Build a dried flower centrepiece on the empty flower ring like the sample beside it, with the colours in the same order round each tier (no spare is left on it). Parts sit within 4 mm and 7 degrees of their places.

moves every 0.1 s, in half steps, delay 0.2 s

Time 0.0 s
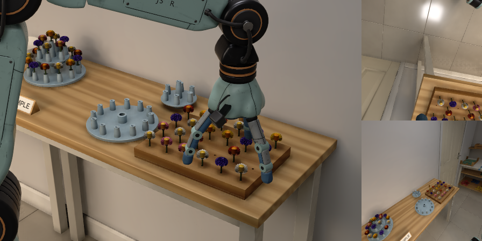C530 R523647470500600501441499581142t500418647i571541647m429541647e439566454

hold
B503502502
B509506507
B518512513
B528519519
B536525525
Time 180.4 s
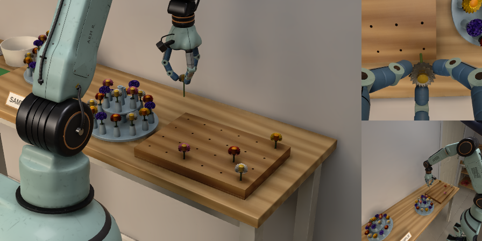C530 R498678623500600500465500594028t500479647i520512647m481511646e459575555

R407464548499504503500
R406472549499504503500
R406482549501506502500
R415506545501506502500
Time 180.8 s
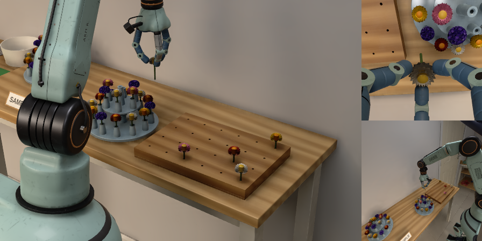C530 R478669632501600500468500595028t500479647i520512647m481511646e452573556

R428532539501504502500
R453546527
R478548510501502502500
R494532501
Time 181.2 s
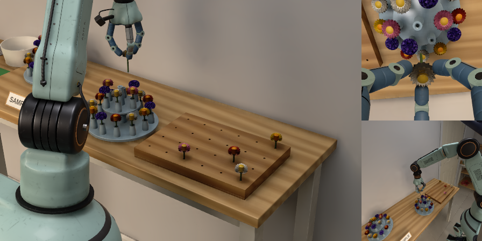C530 R459670642500600500472500596028t500479647i520512647m481511646e448575562

R500512500
hold
hold
R498504497507500496500i495495497m505499498
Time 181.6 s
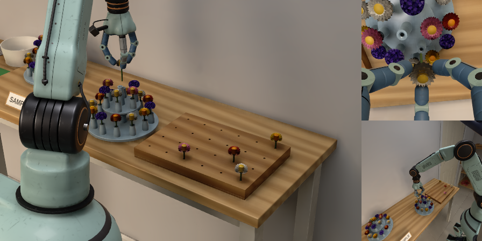C530 R456677643500600500473500596028t500479647i520512647m481511646e447577565

R497510495515500494500
R497514495513500495500
R498518497507500496500
R500520500
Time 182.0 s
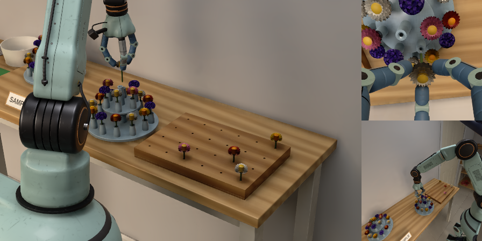C530 R456678643502600505473495596028t500479647i520511646m481511646e447575562

R500522500i494497498m503498499
R500526500
R500530500
R502530499
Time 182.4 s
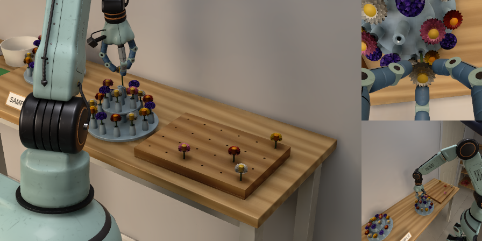C530 R456682642504600509473493596028t500479647i520511646m482511646e447575562

R502524499i496497498
R502514499t500501500i499499500m501500500
R500508500t500499500i501501500m499501500
R500504500t500497500i503502500m497502500
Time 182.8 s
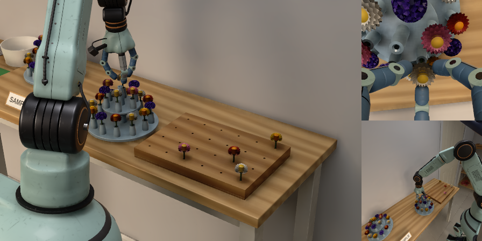C530 R456688642504600508473493596028t500479647i520511646m481511646e447577565

Rt500496500
Rt500497500
Rt500497500
Rm499500500
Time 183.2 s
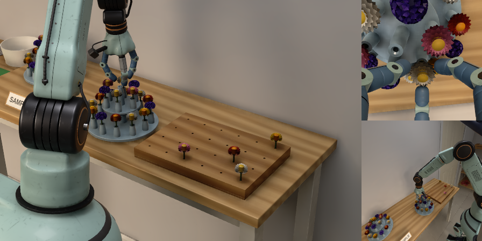C530 R456690642504600508473493596034t500476647i522513646m479513646e447577565

R500488500t500499500
R500470500498500501500t500499500i501501500m498501500
R514458492t500499500
R532456484498500501500
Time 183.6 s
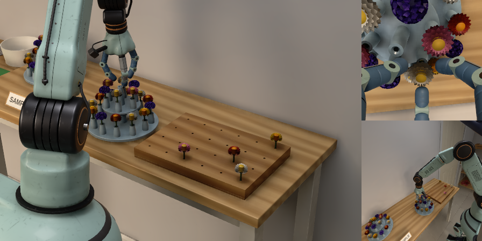C530 R456689642504600508473493596037t500473647i523513646m478513646e447577565

R557468470i501500500
R578484459498500501500
R589498450
R592506448498500501500
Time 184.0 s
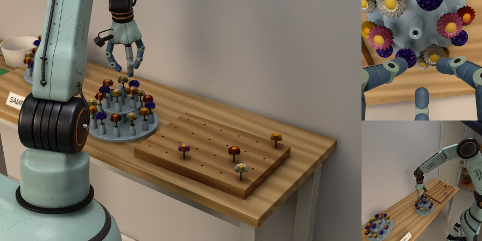C530 R463680639503600507473494596039t500472647i524514646m476514646e449574559

R592510451496500500500
R592510451
R592510451497500499500
R591508449
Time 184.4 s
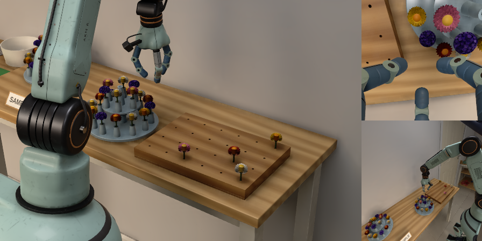C530 R483681628502600506473495596040t500472647i524514647m476514646e454573555

R592508451497500499500
R590510452
R592510451497500499500
R589508450
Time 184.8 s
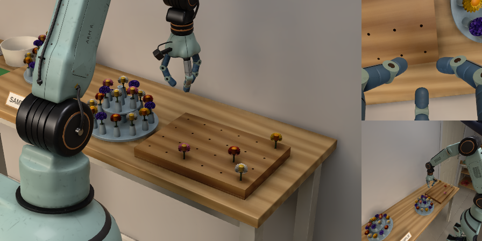C530 R503683618501600505473496596040t500472647i524514647m476514646e460574553

R592508451497500499500
R592510451
R593510450497500499500
R591510449
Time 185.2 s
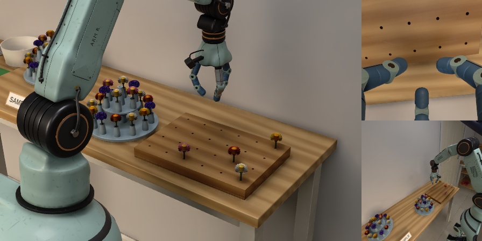C530 R523685607501600504473497596040t500472647i524514647m476514646e469577553

R592510451497502499500
R590510452
R586518454497500499500
R579526458
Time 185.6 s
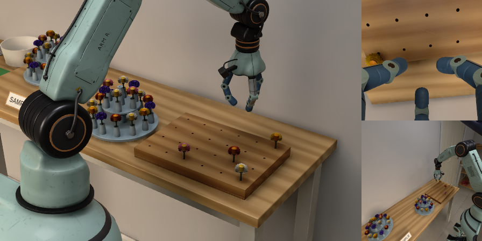C530 R543687597500600502473498596040t500472647i524514647m476514646e480582552

R557534470497500499500
R530536483
R510524494
R502510499
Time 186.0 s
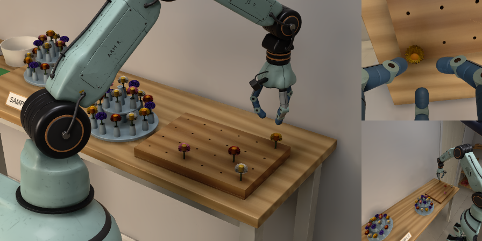C530 R560692588500600501473499596040t500472647i524514647m476514646e491590552

R500502500500500500500
hold
hold
R500506500
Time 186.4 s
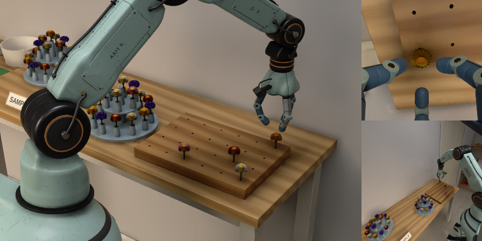C530 R561696587500600500473500596040t500472647i524514647m476514646e493592552

R499516498
R499528498
R500534500
R500534500
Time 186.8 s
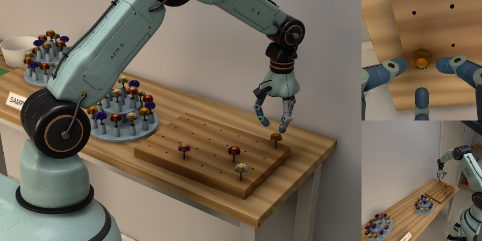C530 R561697587500600500473500596040t500472647i524514647m476514646e493592553

R500528500t500503500i498499500m501499500
R500520500t500506500i496498500m504498500
R498512501
Rt500506500i496498500m504498500
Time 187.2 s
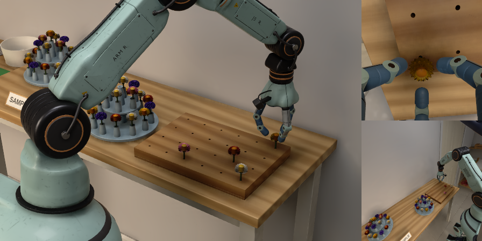C530 R561704587500600500473500596039t500473647i524514646m476514646e495595554

R500500500t500506500i496497500m504498500
Rt500501499i496497500m504498500
Rt500502499i499499499m500499500
Rt500506498i494497497m504497498
